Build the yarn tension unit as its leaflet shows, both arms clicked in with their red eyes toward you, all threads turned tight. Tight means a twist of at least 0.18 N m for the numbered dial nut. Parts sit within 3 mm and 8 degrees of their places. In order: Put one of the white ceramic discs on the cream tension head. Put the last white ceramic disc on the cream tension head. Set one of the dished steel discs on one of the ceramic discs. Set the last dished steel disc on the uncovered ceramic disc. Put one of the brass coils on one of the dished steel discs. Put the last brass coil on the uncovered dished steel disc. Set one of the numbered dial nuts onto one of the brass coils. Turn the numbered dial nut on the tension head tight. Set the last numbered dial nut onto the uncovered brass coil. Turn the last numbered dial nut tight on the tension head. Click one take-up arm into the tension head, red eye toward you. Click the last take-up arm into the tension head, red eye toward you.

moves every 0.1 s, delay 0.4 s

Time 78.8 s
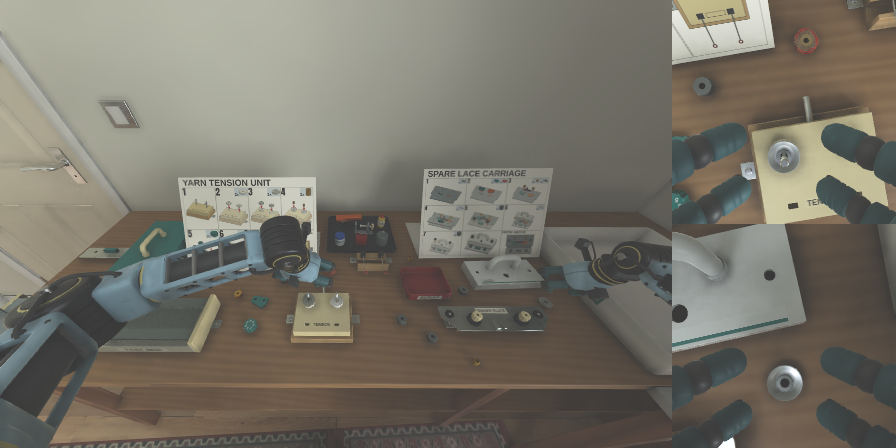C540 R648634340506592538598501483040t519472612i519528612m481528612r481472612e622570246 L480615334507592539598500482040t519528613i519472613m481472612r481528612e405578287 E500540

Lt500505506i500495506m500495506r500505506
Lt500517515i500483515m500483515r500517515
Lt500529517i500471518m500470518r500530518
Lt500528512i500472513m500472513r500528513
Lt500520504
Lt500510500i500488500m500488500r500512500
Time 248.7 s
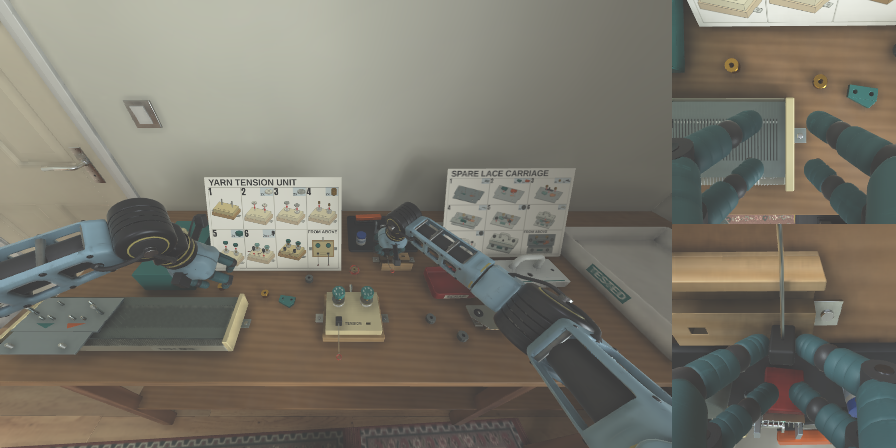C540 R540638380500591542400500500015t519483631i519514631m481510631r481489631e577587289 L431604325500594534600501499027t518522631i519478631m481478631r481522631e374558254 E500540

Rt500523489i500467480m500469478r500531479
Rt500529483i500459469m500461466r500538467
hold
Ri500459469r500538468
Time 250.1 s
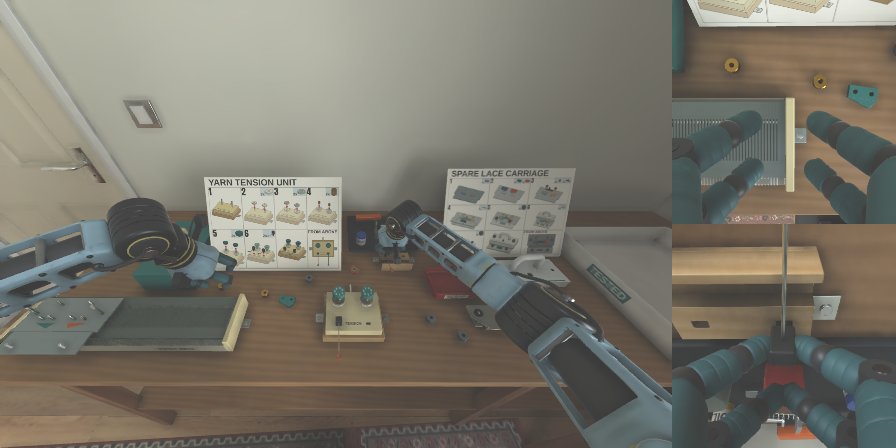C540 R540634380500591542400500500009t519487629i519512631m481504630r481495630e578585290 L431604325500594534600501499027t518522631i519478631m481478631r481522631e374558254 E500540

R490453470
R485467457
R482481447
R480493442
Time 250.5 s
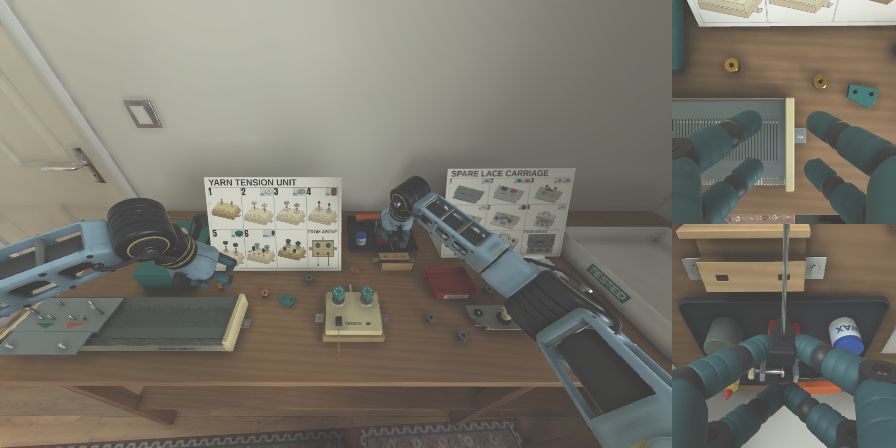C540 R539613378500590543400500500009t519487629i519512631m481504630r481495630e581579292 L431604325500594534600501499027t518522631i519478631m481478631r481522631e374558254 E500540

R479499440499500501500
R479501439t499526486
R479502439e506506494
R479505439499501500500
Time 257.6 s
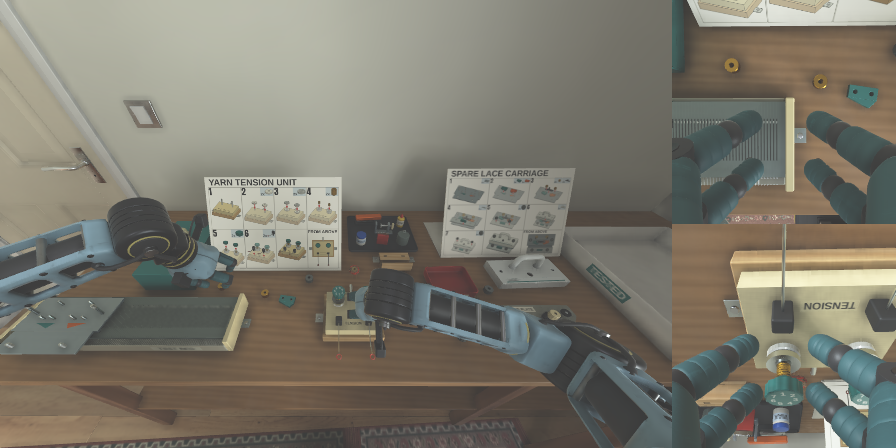C540 R518621318500590543400499501031t519477631i519523631m481523631r481477631e590594280 L431604325500594534600501499027t518522631i519478631m481478631r481522631e374558255 E500540

R565489509497500499500
R567494509497500499500
R565496509497500499500
R562496509497500499500
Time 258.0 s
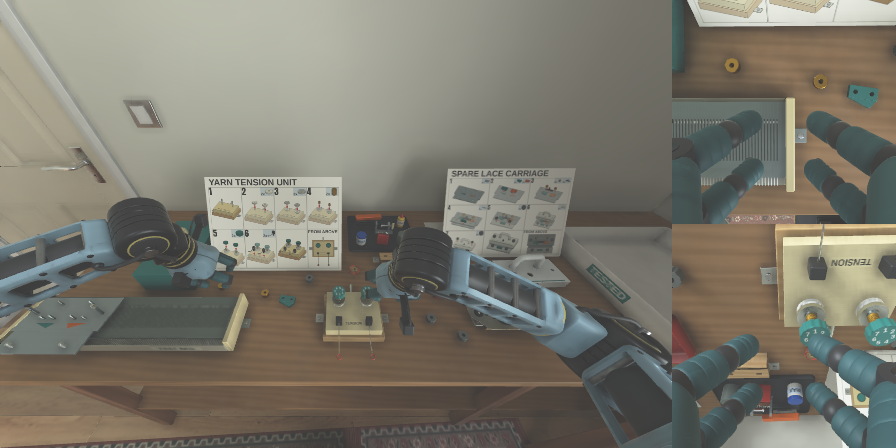C540 R534606321499592539400499500031t519477631i519523631m481523631r481477631e599587277 L431604325500594534600501499027t518522631i519478631m481478631r481522631e374558255 E500540

R554497507497500499500
R543497505
R526499503499500500500
R512500501
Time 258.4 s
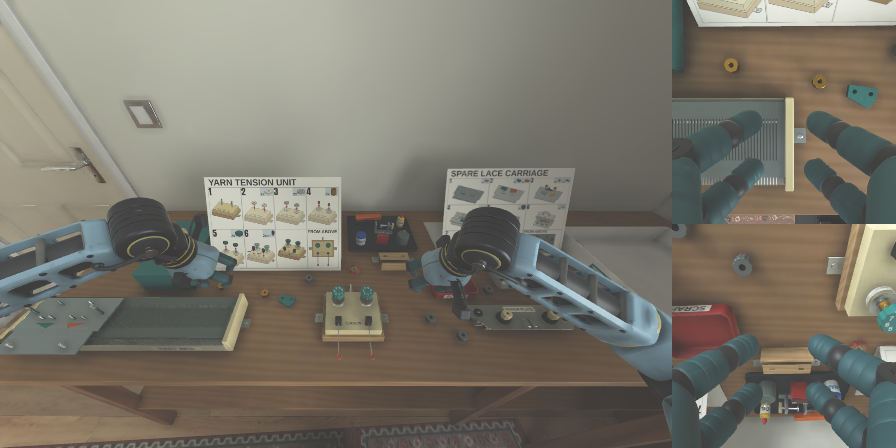C540 R553605324500593536400500500031t519477631i519523631m481523631r481477631e613580263 L430604325500594534600501499027t518522631i519478631m481478631r481522631e374558255 E500540

hold
hold
hold
hold
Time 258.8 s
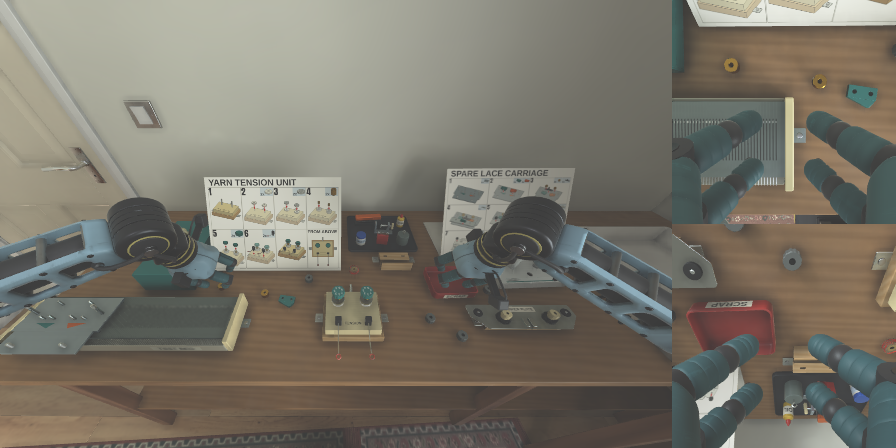C540 R564604326499594534400499500031t519477631i519523631m481523631r481477631e618575256 L430604325500594534600501499027t518522631i519478631m481478631r481522631e374558255 E500540

hold
hold
hold
hold
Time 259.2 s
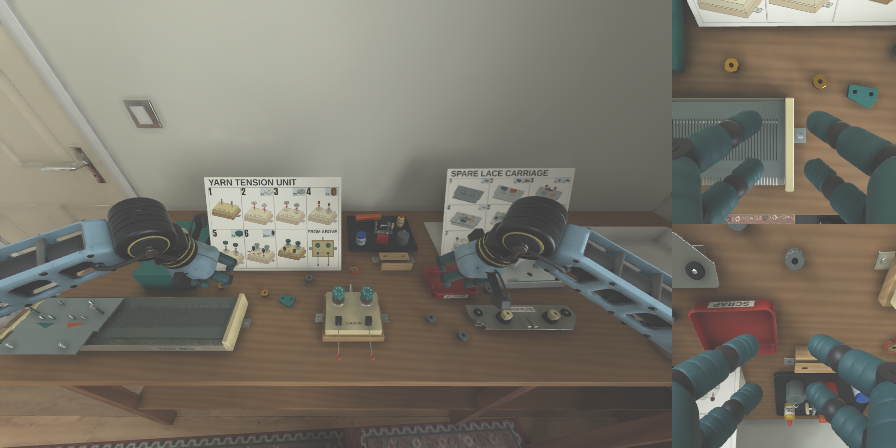C540 R565604326500594534400500500031t519477631i519523631m481523631r481477631e618575256 L431604325500594534600501499027t518522631i519478631m481478631r481522631e374558255 E500540

hold
hold
hold
hold
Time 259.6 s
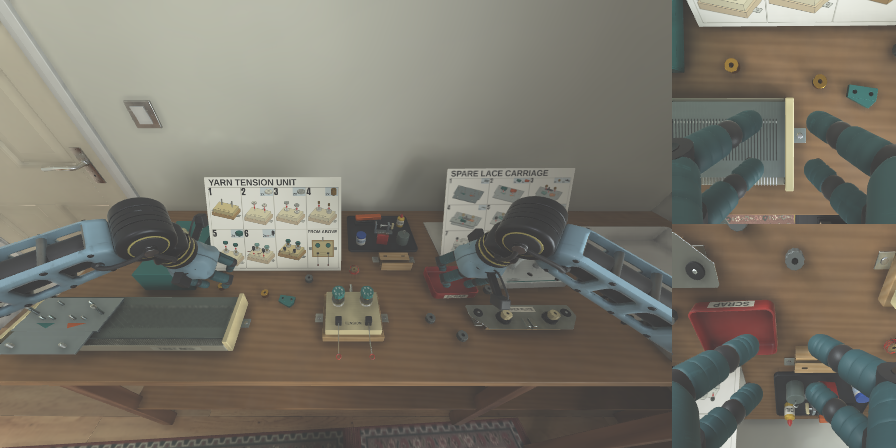C540 R565604326500594534400500500031t519477631i519523631m481523631r481477631e618575256 L431604325500594534600501499027t518522631i519478631m481478631r481522631e374558255 E500540

done
